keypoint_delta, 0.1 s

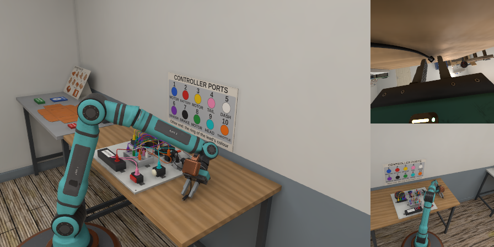R 28 705 1073, -41 59 -70, 86 0 -51, 27. Base. Camera 725, 1 33 94, 100 -3 0

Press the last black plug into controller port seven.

R498503496500500500500500500 B500500500
